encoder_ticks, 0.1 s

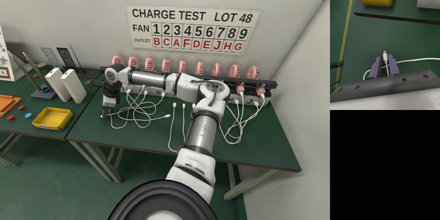R joints 32 89 -92 101 105 -66 -36, 706 263 812, -10 44 -89, 98 20 0, 21. Torso joints 550. Base. Camera 248 -3 1339, 66 -2 -75, -4 -100 0
2407,3064,1000,3192,3239,1298,1635,21,550,0,0,2048

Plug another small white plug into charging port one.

2395,3070,977,3189,3234,1317,1639,21,547,0,0,2048
